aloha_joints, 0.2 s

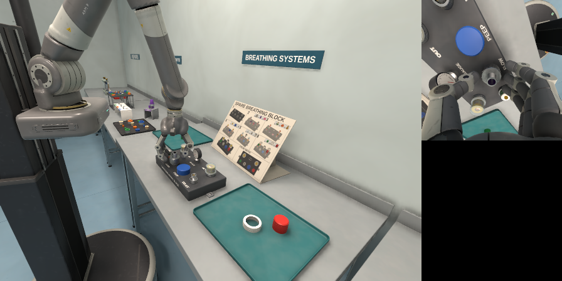R joints 23 31 22 134 -37 25 -147, 425 -13 92, -3 1 -100, -97 24 3, 52, tips 0 -39 176, 30 36 178, 0 37 178, -30 36 178. Torso joints 849. Base. Camera 355 -786 487, 26 88 -39, 96 -27 4
[0.399, 0.544, 0.384, 2.340, -0.646, 0.430, -2.558, 0.34, 0.000, -0.039, 0.176, 0.030, 0.036, 0.178, 0.000, 0.037, 0.178, -0.030, 0.036, 0.178, 0.849, 0.000, 0.000, 0.000]

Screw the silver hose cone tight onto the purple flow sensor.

[0.396, 0.543, 0.383, 2.343, -0.646, 0.428, -2.555, 0.34, 0.000, -0.039, 0.176, 0.030, 0.036, 0.177, 0.000, 0.037, 0.178, -0.030, 0.036, 0.177, 0.849, 0.000, 0.000, 0.000]
